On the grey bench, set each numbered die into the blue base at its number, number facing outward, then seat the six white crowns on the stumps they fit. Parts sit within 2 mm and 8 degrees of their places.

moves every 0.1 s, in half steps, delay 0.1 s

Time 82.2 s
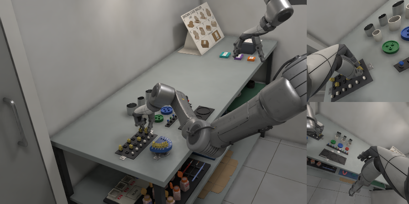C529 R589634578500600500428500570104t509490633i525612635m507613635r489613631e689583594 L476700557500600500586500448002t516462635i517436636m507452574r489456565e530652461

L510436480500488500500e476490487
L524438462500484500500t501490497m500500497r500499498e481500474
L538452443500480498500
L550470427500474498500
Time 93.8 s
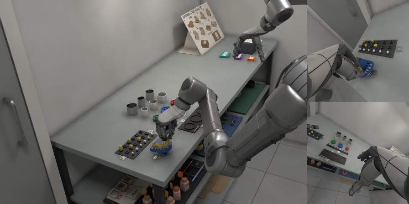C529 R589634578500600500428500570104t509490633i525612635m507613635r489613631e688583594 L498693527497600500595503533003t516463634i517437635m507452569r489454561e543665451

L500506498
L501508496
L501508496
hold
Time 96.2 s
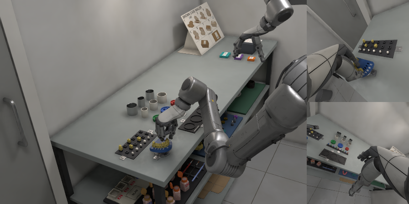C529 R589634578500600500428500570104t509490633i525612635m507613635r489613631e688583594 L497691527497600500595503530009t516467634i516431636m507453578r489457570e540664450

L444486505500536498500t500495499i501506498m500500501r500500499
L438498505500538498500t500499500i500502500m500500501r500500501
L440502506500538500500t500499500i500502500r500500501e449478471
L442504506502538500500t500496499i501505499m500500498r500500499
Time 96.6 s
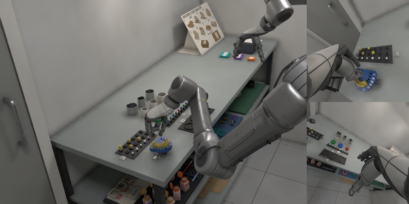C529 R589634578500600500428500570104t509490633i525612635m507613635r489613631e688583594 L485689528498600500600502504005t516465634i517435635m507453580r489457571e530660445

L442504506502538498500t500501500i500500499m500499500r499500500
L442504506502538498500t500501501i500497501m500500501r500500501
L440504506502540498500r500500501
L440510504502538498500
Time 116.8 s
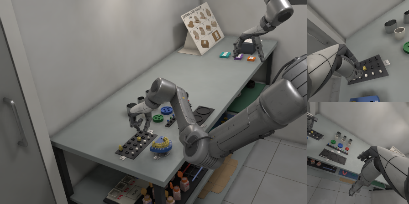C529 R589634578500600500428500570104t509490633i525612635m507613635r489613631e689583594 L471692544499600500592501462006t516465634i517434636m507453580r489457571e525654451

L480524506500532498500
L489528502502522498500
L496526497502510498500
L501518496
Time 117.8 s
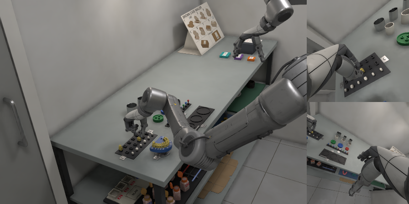C529 R589634578500600500428500570104t509490633i525612635m507613635r489613631e689583594 L468699545500600500585500447006t516465634i517434636m507453580r489457572e524653449

L501514496
L501520496
L500516498
L500508498
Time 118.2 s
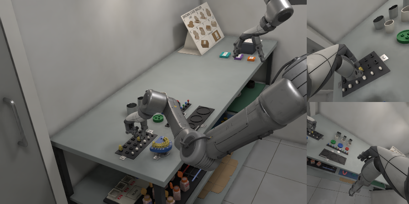C529 R589634578500600500428500570104t509490633i525612635m507613635r489613631e689583594 L468703545500600500585500447006t516465634i517434636m507453580r489457572e524654449

hold
hold
Lt501495500i500504500
Lt501494500i500506500
Lt501494500i500506500
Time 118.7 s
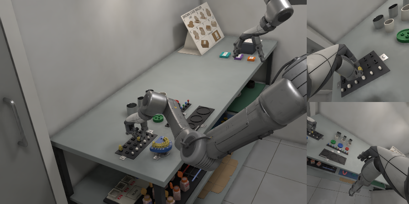C529 R589634578500600500428500570104t509490633i525612635m507613635r489613631e689583594 L468703545500600500585500447003t516463635i517435636m507453580r489457572e525654449

L501500496t500496499i500504499
Lt501492497i502508497m500500497r500500497
Lt501492497
Lt501490497i502510497m500500496r500500497
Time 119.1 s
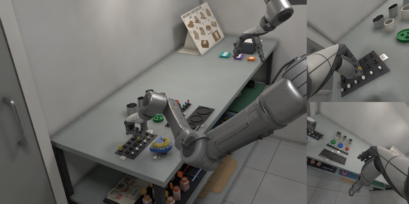C529 R589634578500600500428500570104t509490633i525612635m507613635r489613631e689583594 L468703545500600500585500447002t516462635i517437636m507453578r489456570e525654449

L500498498t501490497m500500497r500500497
L500492498t501490497m500500497r500500497
L500480498t501490497i501509497m500500497r500500497
L501466496500494502500
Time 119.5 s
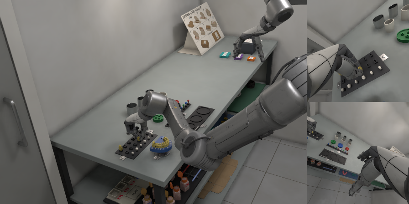C529 R589634578500600500428500570104t509490633i525612635m507613635r489613631e689583594 L468702545500600500585500447001t516462634i518437636m507453574r489456566e524654449

L503456496500484502500t501490498m500500497r500499497e496490511
L507454495500476500500e500490518
L509458494500468500500e507492524
L514464491500464500500t501490497m500499498r500499499
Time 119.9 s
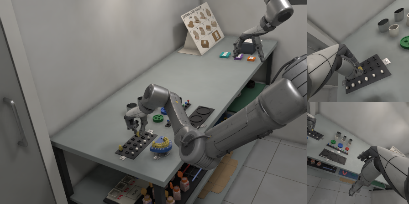C529 R589634578500600500428500570104t509490633i525612635m507613635r489613631e689583594 L469694544500600500591500459001t516462635i517437636m507453571r489455563e525653451

L519470490500462500500
L523476486500462500500
L526482485498462500500e517498526
L526486483498464500500e506492522
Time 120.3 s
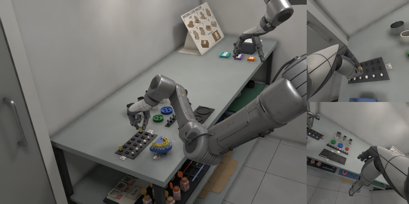C529 R589634578500600500428500570104t509490633i525612635m507613635r489613631e689583594 L473688542500600501599501485002t516462635i517436636m507452570r489455562e529654456

L528488485498464500500e506490522
L528490485500462500500e515494526
L528492485500462500500
L530496484498462500500
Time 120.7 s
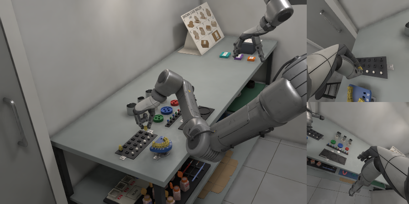C529 R589634578500600500428500570104t509490633i525612635m507613635r489613631e689583594 L478686540499600501599500512002t516462635i517436636m507452570r489455562e531653459

L530498484498462500500
L530498484498464500500
L530498484500464500500
L530500482500462500500
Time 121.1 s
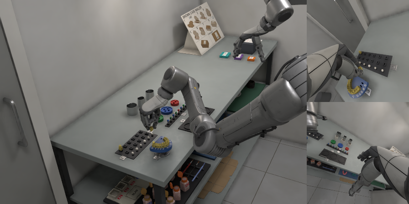C529 R589634578500600500428500570104t509490633i525612635m507613635r489613631e689583594 L484686537499600500593500538002t516462635i517436636m507452570r489455562e537654464

L530500482500462500500
L530502484500464498500e549498539
L530506484498464498500e574500548
L530516484498468500500e568498545
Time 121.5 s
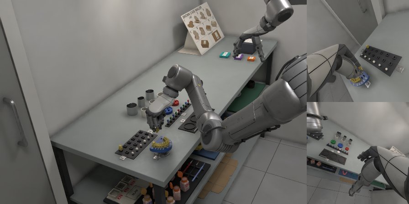C529 R589634578500600500428500570104t509490633i525612635m507613635r489613631e688583594 L490686534500600501579499561002t516462635i517436636m507452570r489455562e548655471

L523524488498474502500
L510526492498484502500
L501524494
L499516496e492498500
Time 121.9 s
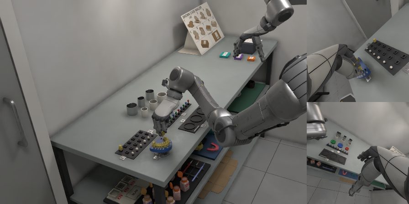C529 R590634578500600500428500570104t509490633i525612635m507613635r489613631e688583594 L494691532499600500568501573002t516462635i517436636m507452570r489455562e553655474

hold
hold
hold
hold
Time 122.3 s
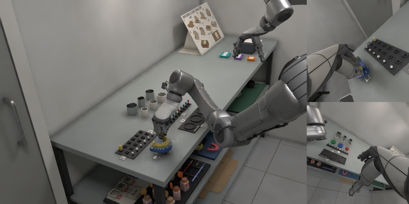C529 R589634578500600500428500570104t509490633i525612635m507613635r489613631e688583594 L494693532499600500568501573002t516462635i517436636m507452570r489455562e553655474

hold
L501500496502498500500
L503500495502496500500
L505502495502496500500
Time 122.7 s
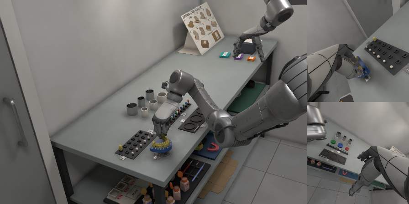C529 R589634578500600500428500570104t509490633i525612635m507613635r489613631e688583594 L494693532499600500567500574002t516462635i517436636m507452570r489455562e553655474

L503502496e492498498
L501504496e488498498
L499506496e488496498
L499508496e490496498
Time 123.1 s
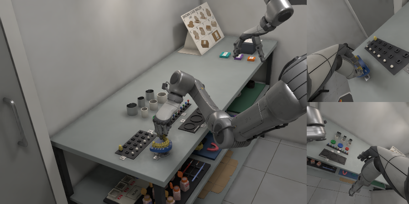C529 R589634578500600500428500570104t509490633i525612635m507613635r489613631e688583594 L495694532499600501567500575002t516462635i517436636m507452570r489455562e552656473

L501508496e490496498
hold
L500500498
hold
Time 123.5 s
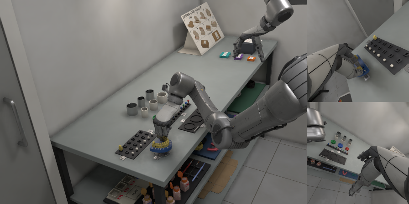C529 R589634578500600500428500570104t509490633i525612635m507613635r489613631e688583594 L495695532499600501567500575002t516462635i517436636m507452570r489455562e551656472

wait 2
Lt501495499i501505499
Lt500499500i500500501
Lt500501500i500499500
hold
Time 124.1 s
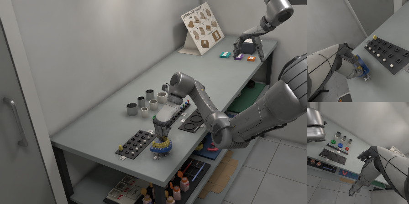C529 R589634578500600500428500570104t509490633i525612635m507613635r489613631e688583594 L495695532499600501567500575003t516463635i517435637m507452569r489455562e551655472

Lt500501500i500499499
Lt500501500
Lt499505499i499495499m500500501
Li498494499m500502504r500501504
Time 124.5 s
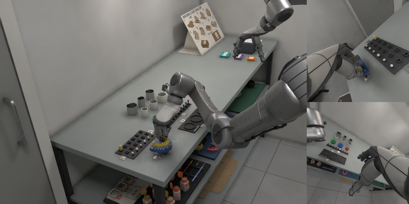C529 R589634578500600500428500570104t509490633i525612635m507613635r489613631e688583594 L495696532499600501567500575006t516465635i517434636m507452570r489455562e551656472

Lt500503500i499497500m500502505r500501506
Lm500500503r500501506
L501492496i500502500m500500502r500501505
L501480496t500499500m500500502e513494515
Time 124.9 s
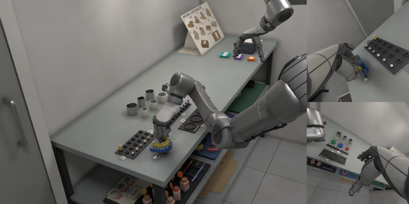C529 R589634578500600500428500570104t509490633i525612635m507613635r489613631e688583594 L495695532499600501567500575010t515468635i516430636m507453574r489456569e551656472

L493470496500506500500m500500502e510496512
L482466496500518500500m500500502r500500501e487498495
L468470495500528502500t500498499i500503500m499499505e460500475
L458482495500534500500t501494498i501504499m499499503e446500466
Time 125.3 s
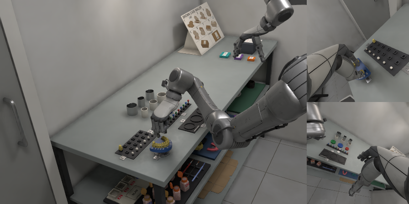C529 R590634578500600500428500570104t509490633i525612635m507613635r489613631e688583594 L491689532499600501575500567008t516467634i516432635m507454578r489457571e549656470

L452494494500536500500t500498500i500501500m500499503e446500464
L452498494500538500500i500501500m500500501e456500464
L456500495500538500500t500497499i500505499m500500499r500500498e464502466
L458502495502536500500t500501500i500501500m500500501r500500501e466502468
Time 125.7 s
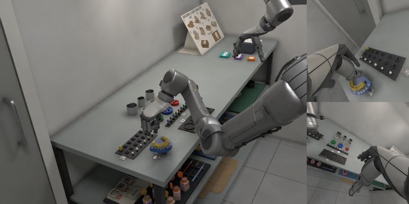C529 R589634578500600500428500570104t509490633i525612635m507613635r489613631e689583594 L481689531499600500590501544004t516464634i517435635m507453580r489457571e539656463

L458502495502536500500m500500501r500500501
L458502495502536500500i500497501m500500501r500500501
L458502495502536500500
L458502495500536500500
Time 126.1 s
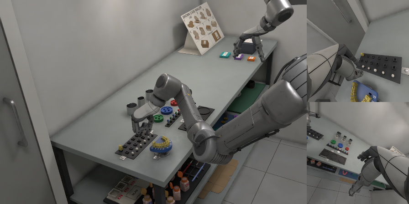C529 R589634578500600500428500570104t509490633i525612635m507613635r489613631e689583594 L473690531499600500598500519006t516465634i517434635m507453581r489457572e533657455

L460502496500536500500
L460500496502538500500e477496473
L458500495502538500500e475496474
L457502493502536500500e471490474
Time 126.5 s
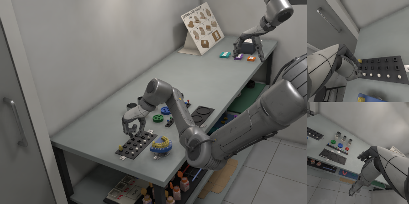C529 R589634578500600500428500570104t509490633i525612635m507613635r489613631e689583594 L464690531500600500600500492006t516465634i517434636m507453580r489457572e527656449

L456504495502536498500
L456504495502536498500
L454508495502536500500
L454512497502536500500
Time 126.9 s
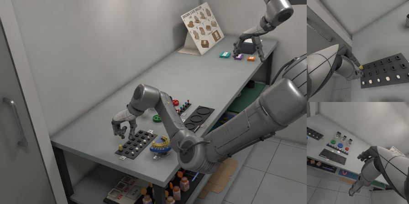C529 R589634578500600500428500570104t509490633i525612635m507613635r489613631e689583594 L455692530500600500594500466006t516465634i517434636m507453581r489457572e521653443

L464520497502532500500
L478526496502526500500
L491528496502518500500
L497524495
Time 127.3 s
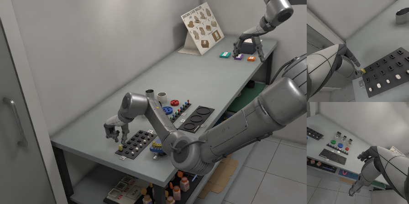C529 R589634578500600500428500570104t509490633i525612635m507613635r489613631e689583594 L449697530500600500585500448006t516465634i517434636m507453581r489457572e517651441

L500516498
L502506498
hold
L501498496500500500500
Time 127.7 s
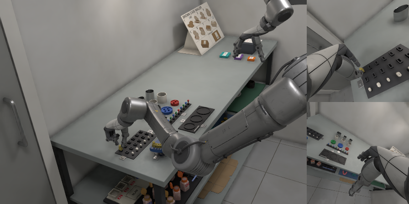C529 R589634578500600500428500570104t509490633i525612635m507613635r489613631e689583594 L449699530500600500585500447006t516465634i517434636m507453580r489457572e518651441

hold
L500498498
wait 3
L500506498
L500514498
L500516498
L501514496
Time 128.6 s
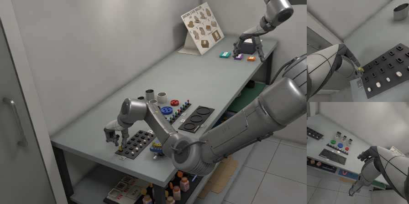C529 R589634578500600500428500570104t509490633i525612635m507613635r489613631e689583594 L449701530500600500585500447006t516465634i517434636m507453581r489457572e518652441

L503508496
L502502498
hold
Lt500498500i499502500
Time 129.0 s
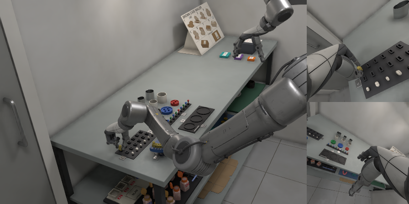C529 R589634578500600500428500570104t509490633i525612635m507613635r489613631e689583594 L449703530500600500585500447006t516465634i517434636m507453580r489457572e519652441

Lt501495500i500505500
hold
Lt500499500i500502500
Lt500496498i501505498m500500499r500500499
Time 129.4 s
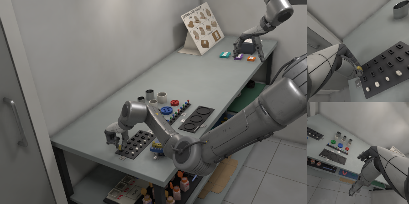C529 R589634578500600500428500570104t509490633i525612635m507613635r489613631e689583594 L449703530500600500585500447003t516464635i517436636m507453580r489457572e519652441

Lt500493497i501508497m500500496r500500497
Lr500500497
Lt501492498m500500497r500500497
L501496496t501492498m500500497r500500497
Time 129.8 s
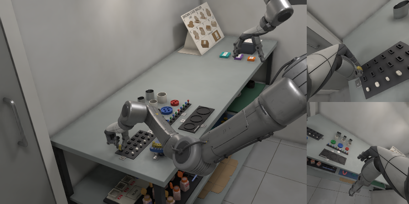C529 R589634578500600500428500570104t509490633i525612635m507613635r489613631e689583594 L449703530500600500585500447002t516463634i517437635m507453577r489457568e519652441

L501486496t501492498m500500497r500500497
L500472498t501492498m500500497r500500497
L502458498500490500500t500492498m500500497r500499497
L507450497500480500500
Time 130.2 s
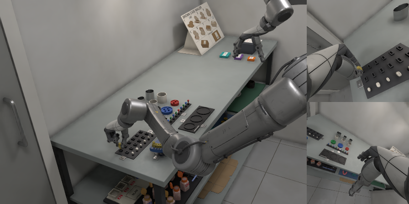C529 R589634578500600500428500570104t509490633i525612635m507613635r489613631e689583594 L449698530500600501586500450002t516463634i517437635m507452573r489456564e518651441

L515450499500470500500t500493498m500500497r500499498
L522454501500466500500
L531464500498462500500e512500529
L537474499498462500500
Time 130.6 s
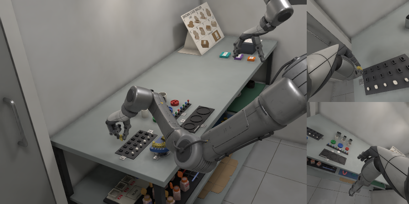C529 R589634578500600500428500570104t509490633i525612635m507613635r489613631e689583594 L453689530500600501596500471002t516463634i517437635m507452570r489455562e520652445

L540482502498462500500
L540486502498462500500
L540492502500462500500
L541496500500462500500
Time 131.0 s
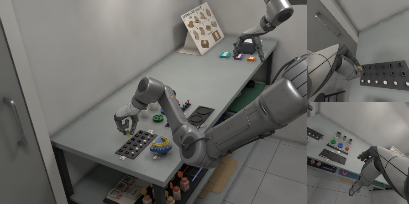C529 R589634578500600500428500570104t509490633i525612635m507613635r489613631e689583594 L461686531500600501600500498002t516463634i517437635m507452570r489455562e526654452

L541498500498462500500
L540498502498462500500
L540498502498462500500
L541498500498464500500
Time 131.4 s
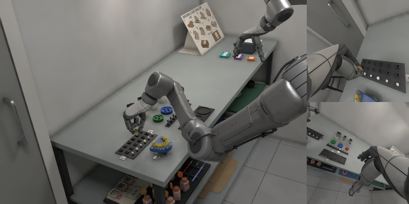C529 R589634578500600500428500570104t509490633i525612635m507613635r489613631e689583594 L469686532499600501597500526002t516463634i517437635m507452570r489455562e532654460

L541500500500464498500
L541500500500462498500
L541498500498462500500
L543498501498462500500
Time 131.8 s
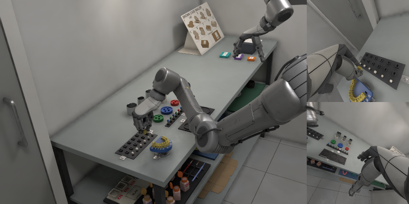C529 R589634578500600500428500570104t509490633i525612635m507613635r489613631e689583594 L478686532500600501586500551002t516463634i517437635m507452570r489455562e539653467

L543498501498462500500
L544498503500464500500
L544502503500464500500e547482549
L543510501500464500500e560480553
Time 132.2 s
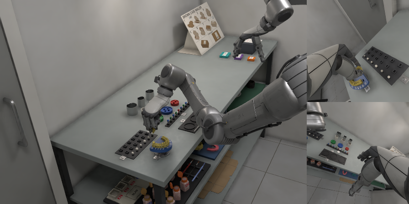C529 R589634578500600500428500570104t509490633i525612635m507613635r489613631e688583594 L487686533500600501569500572002t516463634i517437635m507452570r489455562e547651475

L535520499498472500500e544482542
L523526499498480500500e517486524
L509526498e498490510
L501520496500496500500e493494503
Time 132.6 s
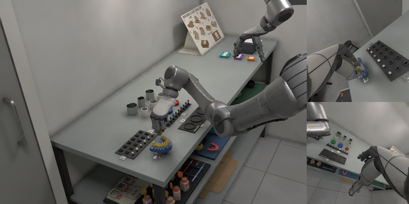C529 R590634578500600500428500570104t509490633i525612635m507613635r489613631e688583594 L492691534500600500557500582002t516463634i517437635m507452570r489455562e552649480

L497512493
hold
L502498498
hold
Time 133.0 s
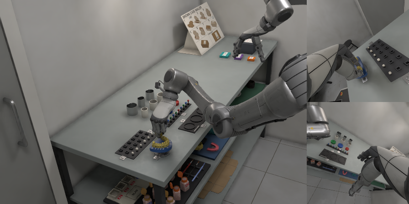C529 R589634578500600500428500570104t509490633i525612635m507613635r489613631e688583594 L492693534500600500556500583002t516463634i517437635m507452570r489455562e552649480

hold
hold
L501498494498498502500
L503500495
L505502497498498502500
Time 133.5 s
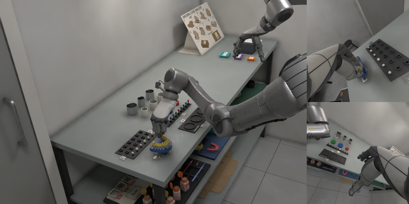C529 R589634578500600500428500570104t509490633i525612635m507613635r489613631e688583594 L492693534499600499556501583002t516463634i517437635m507452570r489455562e552649480

L503504496e492494500
L501504496e486496497
L499506496e488496498
L499508496e492496500
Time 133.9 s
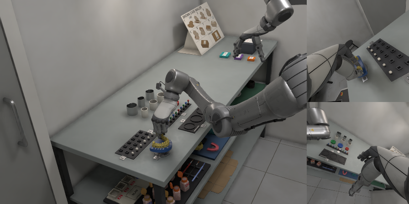C529 R589634578500600500428500570104t509490633i525612635m507613635r489613631e688583594 L493694534499600498555502583002t516463634i517437635m507452570r489455562e551649480

L501508496e492496500
hold
hold
L500498498
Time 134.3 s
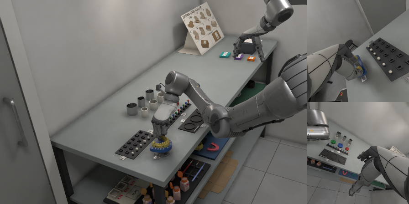C529 R589634578500600500428500570104t509490633i525612635m507613635r489613631e688583594 L493696533499600498555502583002t516463634i517437635m507452570r489455562e550649479

hold
hold
hold
Lt500496499i500504499
Lt500501500i500501500
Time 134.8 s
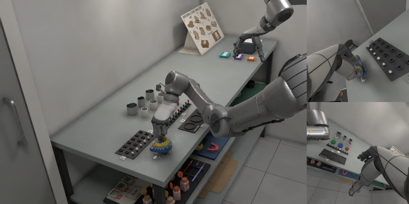C529 R589634578500600500428500570104t509490633i525612635m507613635r489613631e688583594 L492696534499600498555502583002t516463634i517437635m507452570r489455562e550649479

Li500499500
Lt500501500
Lt500501500i500499500
Lt500501500i500499500
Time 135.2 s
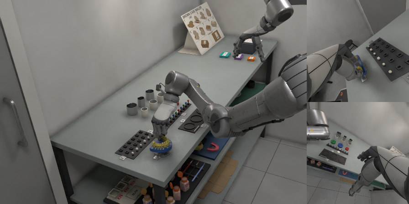C529 R589634578500600500428500570104t509490633i525612635m507613635r489613631e688583594 L493696534499600498555502583005t516465634i517435636m507452570r489455562e550649479

Lt500503500i500497500
Lt500502500
Li499497500m500500502r500501502
Lm500499504r500501505
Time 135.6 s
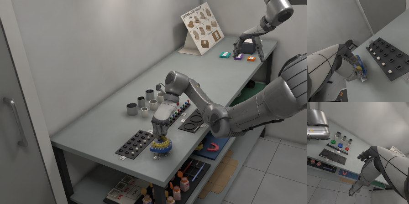C529 R589634578500600500428500570104t509490633i525612635m507613635r489613631e688583594 L493696534499600498555502583008t516467634i517433636m507452570r489455562e550649479

L501492496m500500505r500501506
L501480496m500500504r500500506e512492513
L497472495500508500500r500500504e512496509
L491470496500520500500m499500502e497504493
